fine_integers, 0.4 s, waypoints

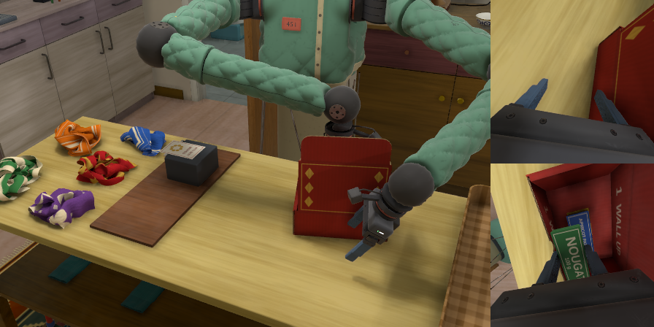R 727 152 101, 0 -1 -100, 100 5 0, 46. L 908 202 61, -14 -50 -85, -99 0 16, 90. Base. Camera 1838 185 825, -83 -20 -52, -21 98 -4
72734,15169,10146,21617,22774,-107,4617,90849,20210,6141,19060,-18239,3486,8986,0,0,0

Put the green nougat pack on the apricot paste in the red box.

74270,16731,5114,21626,22764,-20,4459,90872,20120,6141,19062,-18243,3483,8986,3,4,0
